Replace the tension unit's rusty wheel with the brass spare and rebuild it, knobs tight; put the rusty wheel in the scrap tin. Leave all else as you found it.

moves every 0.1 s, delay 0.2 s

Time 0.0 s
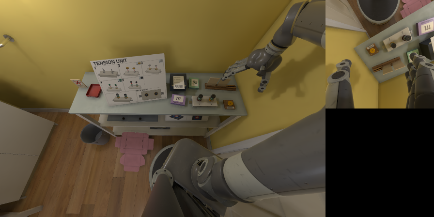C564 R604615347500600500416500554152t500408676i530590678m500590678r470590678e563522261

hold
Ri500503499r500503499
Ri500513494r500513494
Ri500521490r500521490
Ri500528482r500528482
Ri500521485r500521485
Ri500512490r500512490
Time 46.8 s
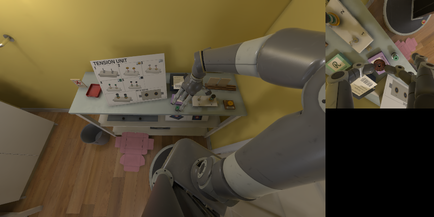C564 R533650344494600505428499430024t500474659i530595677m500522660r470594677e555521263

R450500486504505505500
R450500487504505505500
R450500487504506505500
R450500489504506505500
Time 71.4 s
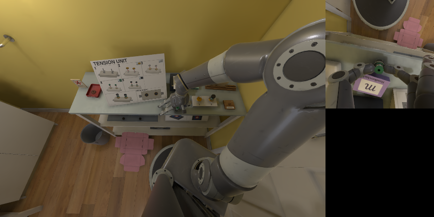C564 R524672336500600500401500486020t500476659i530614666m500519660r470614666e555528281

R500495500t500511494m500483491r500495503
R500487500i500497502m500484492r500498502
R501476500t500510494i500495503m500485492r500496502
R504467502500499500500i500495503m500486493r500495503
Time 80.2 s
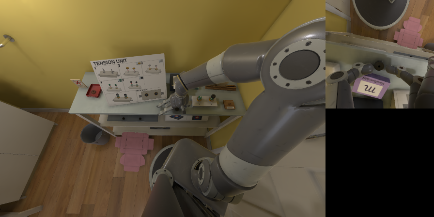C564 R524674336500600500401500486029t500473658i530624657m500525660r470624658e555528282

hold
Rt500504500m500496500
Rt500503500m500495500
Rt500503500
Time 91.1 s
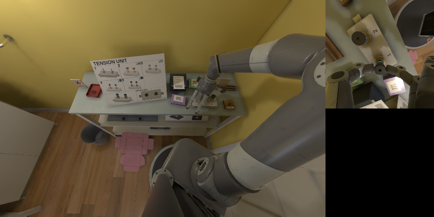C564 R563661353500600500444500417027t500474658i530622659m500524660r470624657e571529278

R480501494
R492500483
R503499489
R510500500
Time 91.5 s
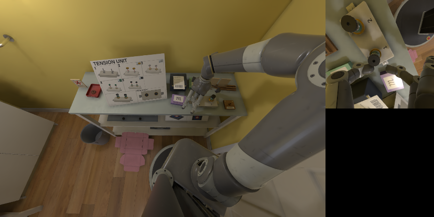C564 R556662351500600500444500417029t500473659i530622659m500524660r470624657e569528277

R518501501
R521500497t500501499
R519500489
R512500482t500504498
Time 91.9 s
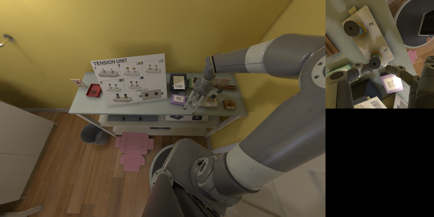C564 R561662352500600500445500416031t500470659i530622659m500524660r470624657e570528277

R505500479t500506497
R501501482t500508497
R508500500
R516500519t500508497
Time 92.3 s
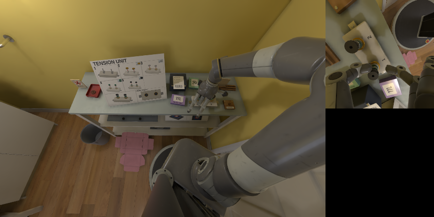C564 R565662345500600500444500417032t500469659i530622659m500524660r470624657e570526272

R514500529t500506498
R506500526t500499500
R497500512t500497501
R491500502
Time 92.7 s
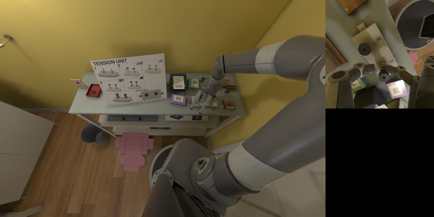C563 R570662354500600499444499417028t500477656i530622659m500529661r470624657e574530279

R485500501t500498501m500493499
R483500504m500492499
R487500509m500491498
R491500514m500490498
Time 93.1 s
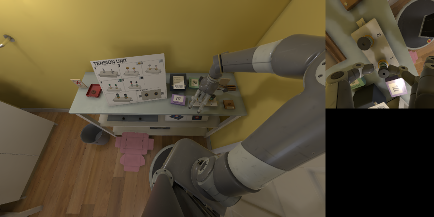C563 R565662354500600500444500417033t500474657i530622659m500530661r470624657e573530279

R497500517
R499500515m500489497
R491500499
R481500482m500492497
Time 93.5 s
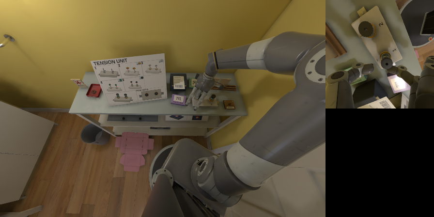C564 R562662359500600500444500417030t500473658i530622659m500527661r470624657e573531282

R482499473m500499499
R492500475m500504501
R503500489m500506502
R510500500
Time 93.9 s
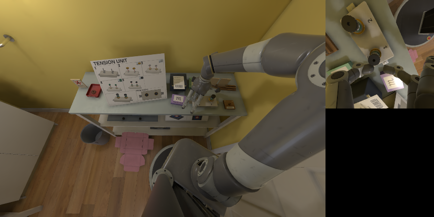C564 R556662352500600500444501417022t500473658i530622659m500519658r470624657e570529279

R518501501
R521501497
R519501489t500503499m500501500
R512500483
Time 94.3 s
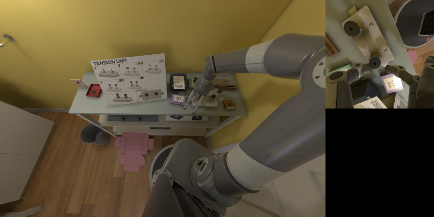C564 R561662352500600500445500416030t500470659i530622659m500524660r470624657e571528277

R505500479t500506498
R501501482t500507497
R507501499t500509497
R516500519t500508497
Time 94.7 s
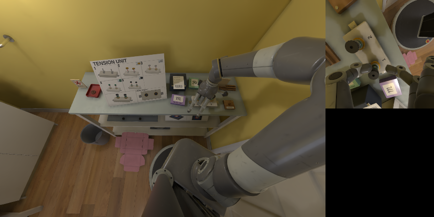C564 R565662345500600500444500417031t500470659i530622659m500525660r470624657e570526272

R514500529
R506500526t500499500
R497500512t500497501
R491500503
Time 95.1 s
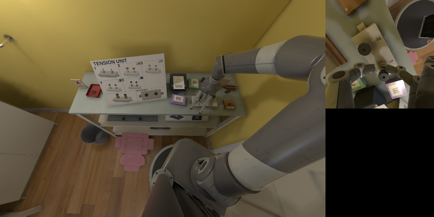C563 R570662354500600499444499417029t500477656i530622659m500529661r470624657e574530279

R485500501m500493498
R483500504m500492498
R487500509m500491498
R490500514m500490497
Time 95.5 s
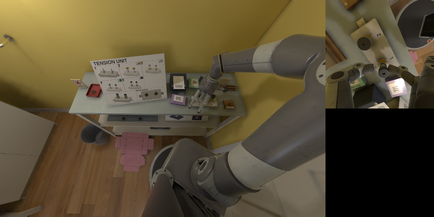C563 R565662354500600500445500417033t500474657i530622659m500530661r470624657e573530279

R496499517m500489497
R498499516m500488496
R491500500
R482500483m500491496
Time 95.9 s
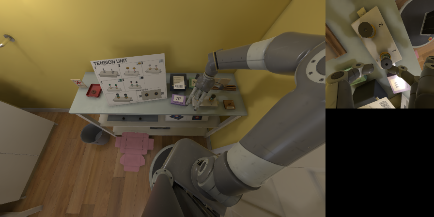C564 R562662360500600500444500417029t500473657i530622659m500526661r470624657e573532283

R482499473m500498499
R491499475m500504501
R502500489m500506502
R510501500m500506502
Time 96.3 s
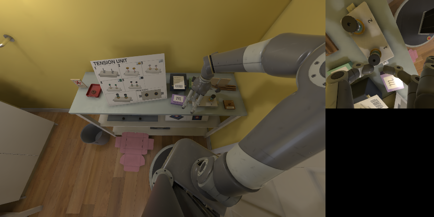C564 R556661351500600501444501417024t500472658i530622659m500519658r470624657e569528277

R517501501
R521500499
R521501499t500501500
R518502500t500502500i500502498m500496500
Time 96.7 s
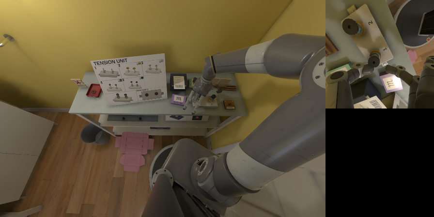C564 R560661352500600500446501416028t500473658i530622659m500524660r470624657e571528277

R508501501t500502500
R500500502m500495500
Rt500502499m500498499r500500501
Rt500507497i500500499m500490495r500495504
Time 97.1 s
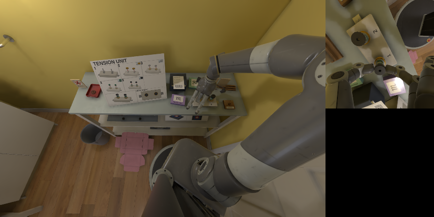C564 R563662353500600500444500417025t500474658i530622660m500523660r470624657e572529278

Rt500513494i500497503m500481489r500493506
Rt500515492i500494505m500475485r500490508
Ri500493505r500493505
Rt500515493i500493505m500475487r500496503
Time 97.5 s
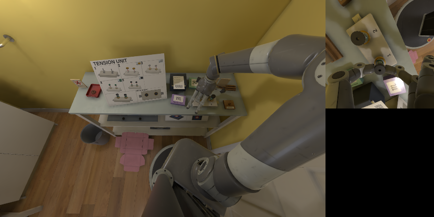C564 R563662353500600500444500417021t500477657i530618663m500521659r470615666e572529278

Ri500494505r500498501
Ri500493505
Ri500494504r500501499
R500499500500502500500t500514493i500498501m500476487
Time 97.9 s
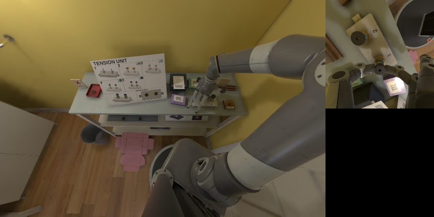C564 R563662353500600500444500417020t500477657i530610669m500521659r470605672e572529278

R500499500500506500500
R500499501500516500500t500513493m500477487r500504497
R500499501500526500500i500504497m500478488
R500499500500531500500
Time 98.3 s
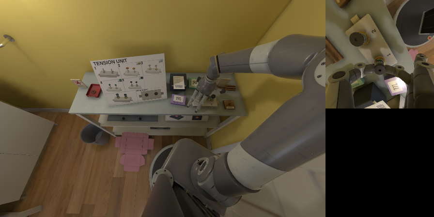C564 R563662353500600500438500421020t500477657i530604673m500521659r470604673e572529278

R500500500500532500500
R501500498500532500500m500479489
R501499497500530500500
R501500496500519500500
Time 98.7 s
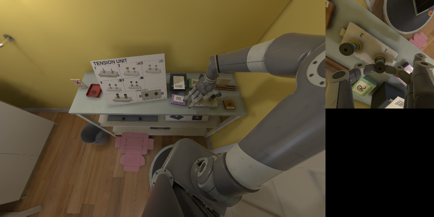C564 R563662354500600500408500461020t500477657i530602674m500521659r470602674e569528278

Rt500512494m500482490
R502500494500502500500t500511494m500483491
R501500495
Rm500484492
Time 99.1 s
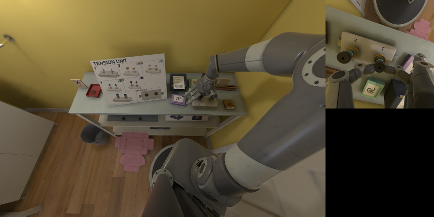C564 R563662354500600501403500477019t500477657i530602674m500519659r470602674e568528278

Rt500510495
R501500495500502500500m500485493
R501500495500506500500
R501500495500513500500
R501500495500518500500
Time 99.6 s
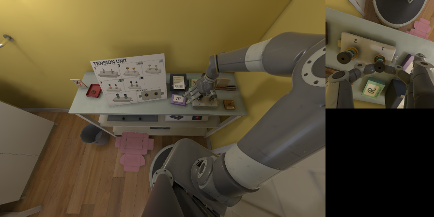C564 R563662354500600500402500481019t500477657i530602674m500519659r470602674e567528278

R501500495500514500500
hold
hold
R500499499500500500500t500509495m500485493
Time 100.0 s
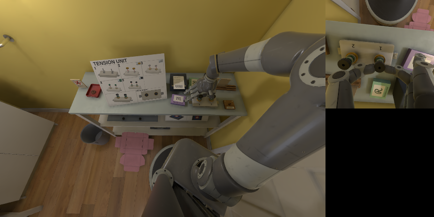C564 R563662354500600501400500498019t500477657i530602674m500520659r470602674e566528278

hold
hold
hold
R500500500500500500500
hold
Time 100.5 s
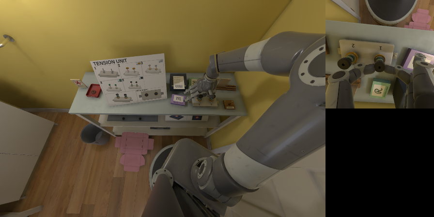C564 R563662354500600501400500497019t500477657i530602674m500520660r470602674e566528279

R500499499
hold
R500500500500500500500
hold
hold
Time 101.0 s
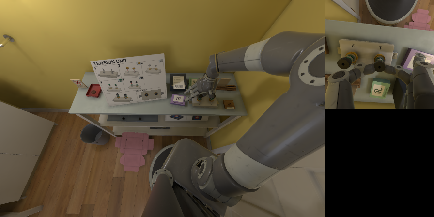C564 R563662355500600500400500496019t500477657i530602674m500519659r470602674e567529279

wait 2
R500500496500503500500t500505497i500504498m500492496r500504498
R500500494500506500500t500501500i500501500m500499500r500501500
R500500494499506500500t500499500m500501500
R500500494499505500500t500498500m500502500
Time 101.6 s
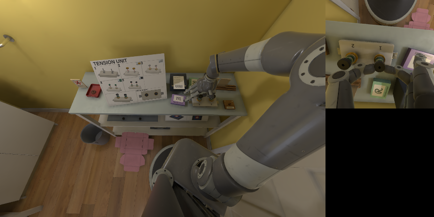C564 R563662354500600501400500500020t500477657i530603673m500520660r470603673e566528278

R500499496500504500500t500497499m500503499
R500497498t500495500i500506496m500504499r500506496
R500492499i500508495m500505500r500508495
R500485500t500496500i500515490r500515490
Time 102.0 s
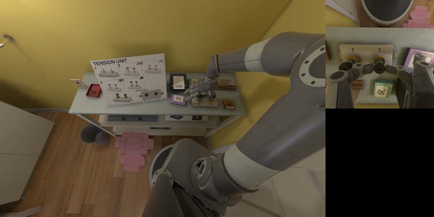C564 R563661353500600500400500505027t500473657i530601675m500524659r470601675e566528278

R500475499t500494500i500520486m500506500r500519486
R500468497i500515488m500505500
R500465492t500497500
R500467486i500505496r500505496
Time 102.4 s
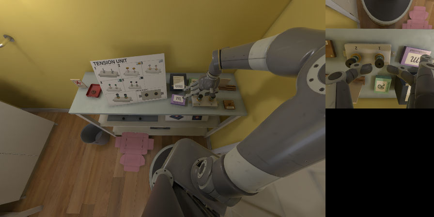C564 R563651352500600501400500505039t500468657i530617664m500530660r470616665e563525271

R499471480r500505496
R499475476r500505496
R500481480i500505496r500505495
R500487486i500504496r500504496
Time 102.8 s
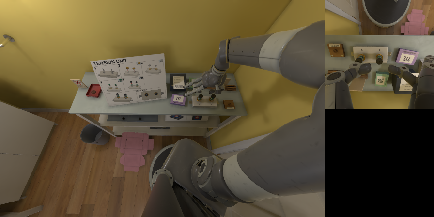C564 R563638344500600501400500505042t500466657i530621661m500531660r470621661e556520258

R500494494
R501499498r500505496
hold
hold
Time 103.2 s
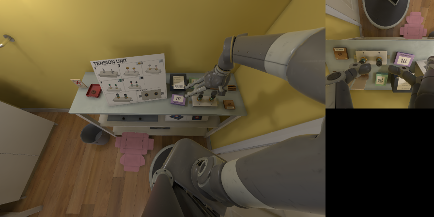C564 R563634340500600501400500505042t500466657i530624657m500531660r470621660e553519253

Rr500501499
hold
hold
hold
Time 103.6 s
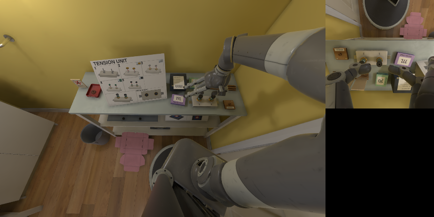C564 R563634340500600500400500505042t500466657i530625657m500531660r470625657e554519253

hold
hold
hold
hold
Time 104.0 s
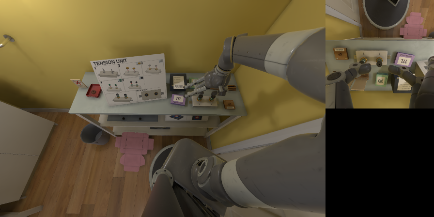C564 R563634340500600500400500505042t500466657i530625657m500531660r470625657e554519253

hold
hold
hold
hold
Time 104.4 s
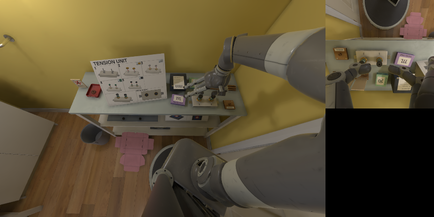C564 R563634340500600500400500506042t500466657i530625657m500531660r470625657e554519253

done
